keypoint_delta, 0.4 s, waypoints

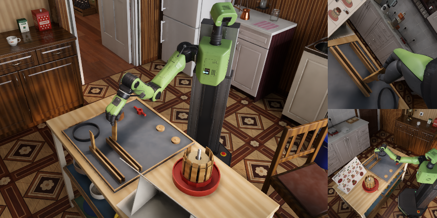R -212 904 1102, -19 98 7, -53 -4 -85, 0, tips 15 36 124, 16 56 125, 7 45 63, -10 43 56. Base. Camera 1093, 2 59 80, 100 -3 0

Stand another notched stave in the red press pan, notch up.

R517493487489499499492499497t502511496i502488496m500500500r500499501 B500500500
